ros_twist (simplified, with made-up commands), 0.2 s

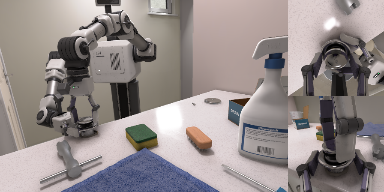R 721 161 26, 31 95 1, 95 -31 0, 71. L 721 160 57, 0 0 -100, 10 -99 0, 60. Camera 1187 478 262, -94 -23 -26, -22 97 -6

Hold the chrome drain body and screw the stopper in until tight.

right_twist: {linear: {x: 0.000, y: 0.000, z: 0.000}, angular: {x: 0.00, y: 0.00, z: 0.00}}
right_gripper: {position: 0.061}
left_twist: {linear: {x: 0.000, y: 0.000, z: 0.000}, angular: {x: 0.00, y: 0.00, z: 1.36}}
left_gripper: {position: 0.060}
